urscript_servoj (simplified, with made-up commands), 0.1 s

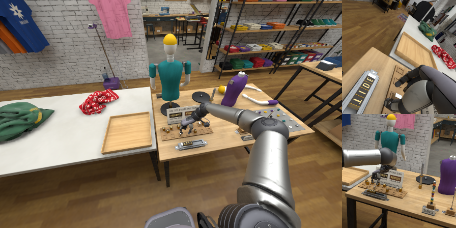R joints 96 56 59 76 -37 -58 -70, 499 -219 79, -21 7 -98, 34 94 -1, 18, tips 13 18 105, 13 61 106, 5 37 62, -9 34 55. Torso joints 788. Camera 129 -24 663, 67 -19 -72, -27 -96 0
servoj([1.6761, 0.9711, 1.0273, 1.3238, -0.6399, -1.0204, -1.2212])
rq_move(199)
set_thumb([0.013, 0.018, 0.105])
set_index([0.013, 0.061, 0.106])
set_middle([0.005, 0.037, 0.062])
set_ring([-0.009, 0.034, 0.055])
set_torso([0.788])

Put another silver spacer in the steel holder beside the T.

servoj([1.7510, 1.0467, 0.9346, 1.4714, -0.6726, -0.7329, -0.8631])
rq_move(200)
set_thumb([0.013, 0.019, 0.105])
set_middle([0.005, 0.036, 0.063])
